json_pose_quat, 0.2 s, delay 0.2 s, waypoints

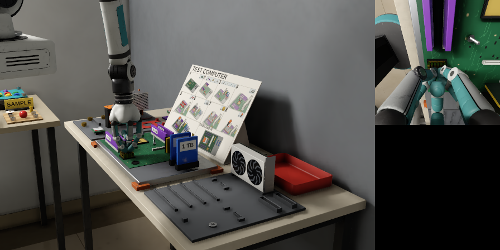R 457 111 55, -3 -9 -100, 45 -89 7, 10, tips 0 -8 146, 8 -1 147, 2 10 147, 12 -17 93, -10 -1 147. Base. Camera -217 -1112 555, 58 76 -29, 80 -60 0
{"arm": {"position": [0.457, 0.111, 0.055], "rotation": [0.041, 0.972, 0.230, -0.023], "gripper": 0.010, "thumb": [0.000, -0.008, 0.146], "index": [0.008, -0.001, 0.147], "middle": [0.002, 0.010, 0.147], "ring": [0.012, -0.017, 0.093], "little": [-0.010, -0.001, 0.147]}, "base": [0.000, 0.000, 0.000]}

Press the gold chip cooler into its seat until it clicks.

{"arm": {"position": [0.454, 0.108, 0.055], "rotation": [0.045, 0.972, 0.230, -0.028], "thumb": [0.000, -0.008, 0.147], "index": [-0.005, -0.005, 0.143], "middle": [0.005, 0.007, 0.147], "ring": [0.012, -0.017, 0.094], "little": [0.008, -0.004, 0.139]}, "base": [0.000, 0.001, 0.000]}
